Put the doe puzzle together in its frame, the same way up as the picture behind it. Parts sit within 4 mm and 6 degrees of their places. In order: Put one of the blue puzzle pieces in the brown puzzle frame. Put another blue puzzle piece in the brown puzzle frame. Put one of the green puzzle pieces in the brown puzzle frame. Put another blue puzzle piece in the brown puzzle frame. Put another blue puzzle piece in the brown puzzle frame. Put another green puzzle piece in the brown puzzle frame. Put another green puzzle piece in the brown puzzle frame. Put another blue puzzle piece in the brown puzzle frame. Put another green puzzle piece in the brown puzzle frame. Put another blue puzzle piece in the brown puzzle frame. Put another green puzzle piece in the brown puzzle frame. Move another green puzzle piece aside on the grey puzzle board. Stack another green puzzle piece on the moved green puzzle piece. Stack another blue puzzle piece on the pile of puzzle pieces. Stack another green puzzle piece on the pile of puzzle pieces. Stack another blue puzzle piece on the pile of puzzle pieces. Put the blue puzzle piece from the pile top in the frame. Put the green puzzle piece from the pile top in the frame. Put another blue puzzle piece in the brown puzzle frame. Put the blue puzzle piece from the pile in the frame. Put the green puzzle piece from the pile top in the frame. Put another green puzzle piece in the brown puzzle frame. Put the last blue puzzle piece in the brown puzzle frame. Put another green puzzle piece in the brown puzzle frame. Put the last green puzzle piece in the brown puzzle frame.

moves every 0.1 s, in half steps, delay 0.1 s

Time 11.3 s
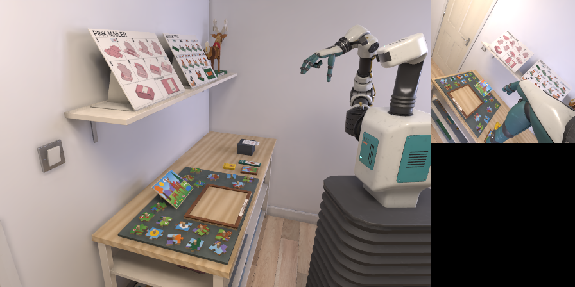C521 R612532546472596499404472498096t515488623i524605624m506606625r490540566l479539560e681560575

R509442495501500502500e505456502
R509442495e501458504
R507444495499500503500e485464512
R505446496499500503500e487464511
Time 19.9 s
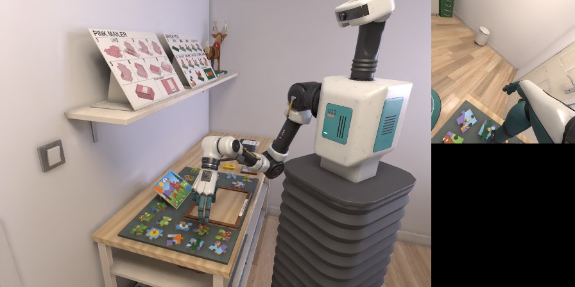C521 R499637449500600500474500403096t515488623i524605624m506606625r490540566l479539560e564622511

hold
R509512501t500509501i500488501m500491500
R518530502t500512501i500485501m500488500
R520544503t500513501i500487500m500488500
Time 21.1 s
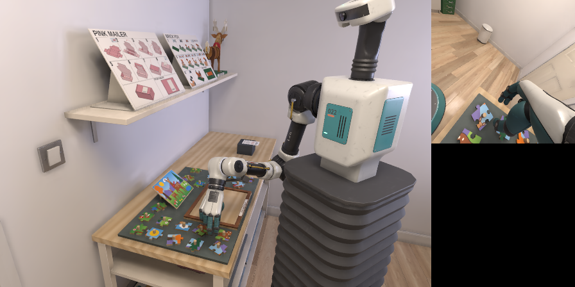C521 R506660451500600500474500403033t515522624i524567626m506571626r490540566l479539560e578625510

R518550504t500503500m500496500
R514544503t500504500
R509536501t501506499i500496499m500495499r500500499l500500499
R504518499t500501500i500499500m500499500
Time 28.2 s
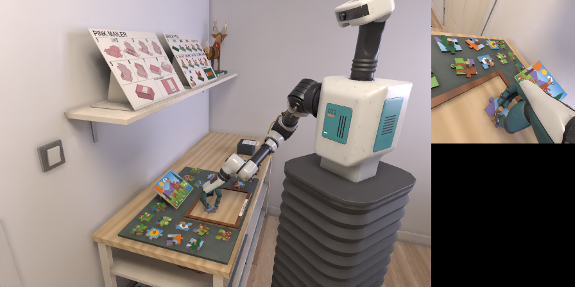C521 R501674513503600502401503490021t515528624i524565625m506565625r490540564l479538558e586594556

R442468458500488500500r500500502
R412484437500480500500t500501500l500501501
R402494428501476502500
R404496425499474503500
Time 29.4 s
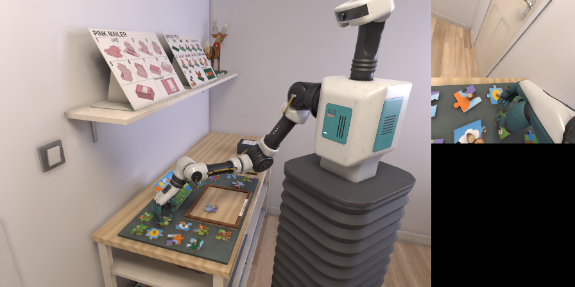C521 R455668480501600500413501451021t515529624i524565625m506564625r490540566l479539560e550617512

R464518473501494502500
R489524489501498502500
hold
hold
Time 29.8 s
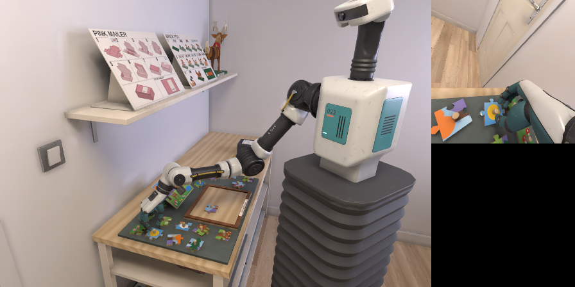C521 R444671472501600500418501443020t515529624i524565625m506564625r490540566l479539560e541614501

hold
hold
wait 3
R503496501
hold
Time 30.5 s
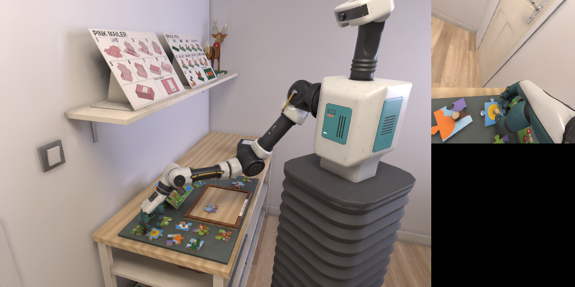C521 R444672471501600500418501443020t515529624i524565625m506564625r490540566l479539560e541614501

hold
hold
R504504499t500505500i500495500m500496500
R504514500
R504518499t500505500i500495500m500496500
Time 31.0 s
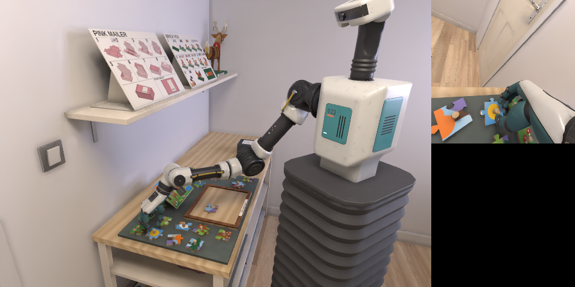C521 R444672472501600500418501443019t515530624i524564625m506564625r490540566l479539560e541614501

R502516499t500504500i499495500m500496500
Rt500504500i500495500m500496500
R504502499t500504500i500494500m500496500
R504498499t500501500i500499500m500495500
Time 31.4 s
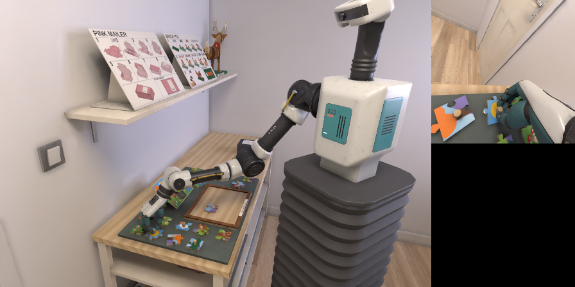C521 R444676472501600500418501443008t515535624i524558626m506559625r490540566l479539560e541615500

Rt500500499m500495500
Rt501505499i499497499m500499500r500501499
Rt501507498i499495499m500500499r500500498l500500498
Ri499496499m500501499r500500497
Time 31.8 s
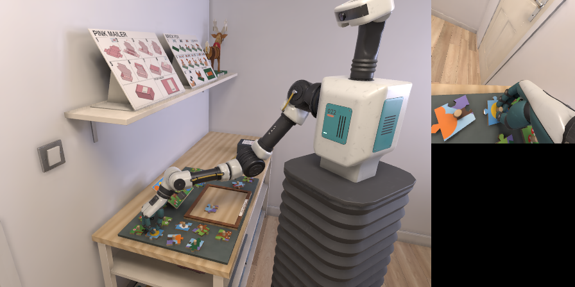C521 R444676472501600500418501443005t515535624i524556626m506555626r490540566l479539560e541615500

R502494499m500500499r500500497l501500497
R503474501t500505499m500499499
R507452506501498502500r499501498l500501498
R527442526501480502500
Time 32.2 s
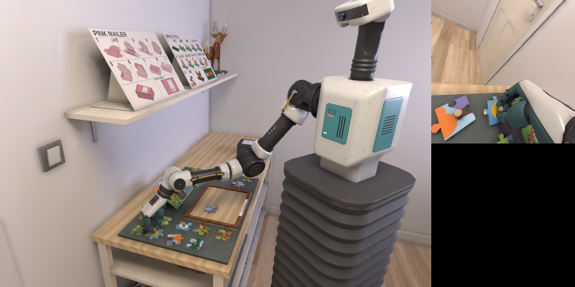C521 R445675472501600500418501443004t514537624i524556626m506557625r491540563l479539557e541615500

R551448549500458500500
R571466570500434500500
R578484578499418498500t502505498r500501499l501500499
R581494581499410498500t502506498i499496498m500498499
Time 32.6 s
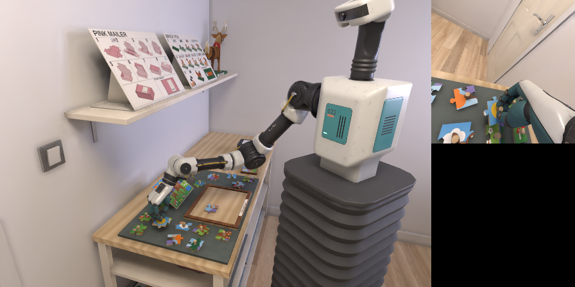C521 R452666480500600501434500425004t514537625i524556626m506557625r490541561l478540555e545612517

R581494579499408498500i499495498r500501498
R581496579499408498500l500500499
R581496579499408498500
R579496579497408499500
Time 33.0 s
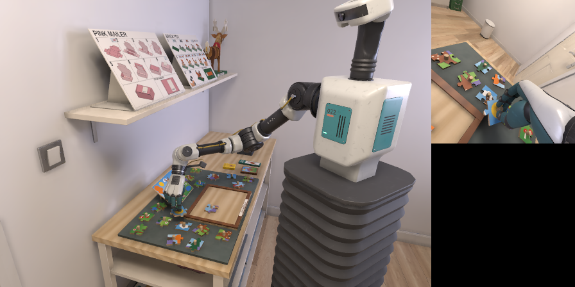C521 R468666496500600501489501401004t514537624i524556626m506556625r490542560l479541554e545601535

R579496579499410498500
R575500574499422498500
R567506565499438498500
R546520543499462498500
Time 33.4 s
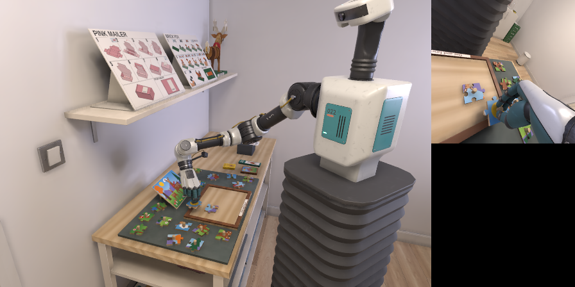C521 R483666511499600500546501411004t514537624i524556626m506556625r490542559l478541554e544595541

R523530521501484497500
R506526504
R502514499
hold
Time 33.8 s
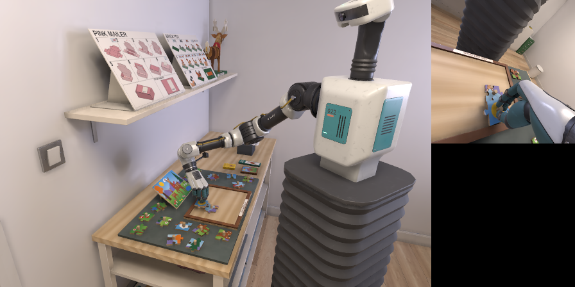C521 R489671517500600500560500420004t514537624i524556626m506556625r490542559l478541554e546597540

hold
hold
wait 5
R501498497
R499498496502508499500
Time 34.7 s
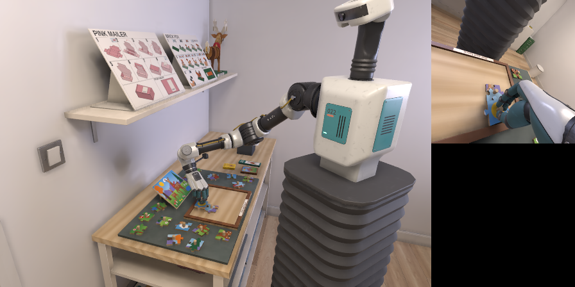C521 R489672517500600500560500420004t514537624i524556626m506556625r490542559l478541554e546598540

R496498495503514497500
R497500497503512497500
R497504499
R499504498
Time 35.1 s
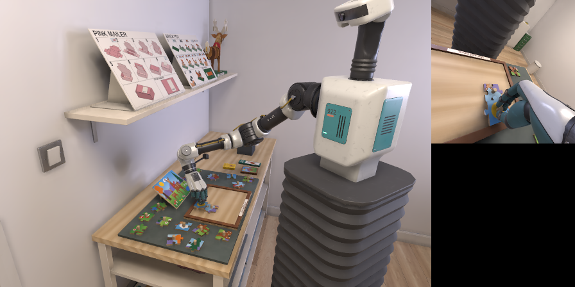C521 R488672517502600501555500416004t514537624i524556626m506556625r490542559l478541554e545598539

hold
R503498497
hold
R504498499
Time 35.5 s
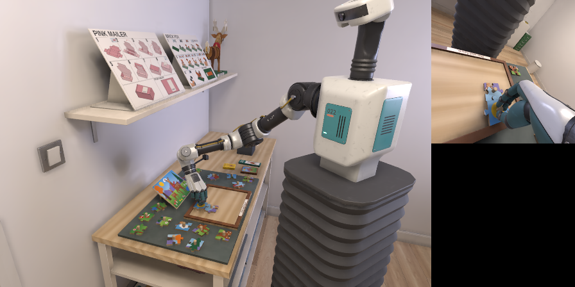C521 R488673517502600502555500416004t514537624i524556626m506556625r490542559l478541554e545599538

R503498501
hold
R500496500
R499496498
